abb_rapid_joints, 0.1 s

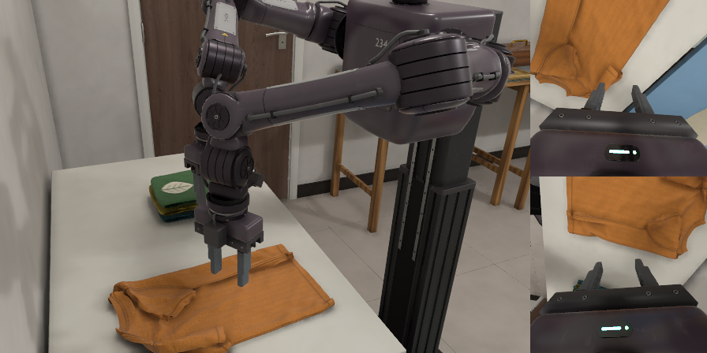R joints 107 13 -112 91 -72 16 57, 488 -29 193, 0 0 -100, 94 34 0, 59. L joints 105 33 -118 87 -71 13 -7, 540 197 162, 0 0 -100, -50 86 0, 49. Torso joints 755. Base. Camera 774 839 685, -38 -81 -44, -91 42 1
T_ROB_R: MoveAbsJ [107.3,13.4,-112.4,90.8,-71.6,16.1,56.7], vmax, fine, tool0;
T_ROB_R: g_MoveTo 59.0;
T_ROB_L: MoveAbsJ [104.8,33.5,-118.1,87.0,-70.5,12.8,-6.9], vmax, fine, tool0;
T_ROB_L: g_MoveTo 48.8;
Set_torso [755.2];
Set_base [0.0,0.0,0.0];

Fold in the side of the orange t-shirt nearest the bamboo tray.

T_ROB_R: MoveAbsJ [107.1,13.4,-112.3,91.2,-71.3,16.0,56.1], vmax, fine, tool0;
T_ROB_L: MoveAbsJ [104.8,33.3,-118.2,86.8,-70.5,13.0,-7.7], vmax, fine, tool0;
Set_base [0.1,0.0,0.0];
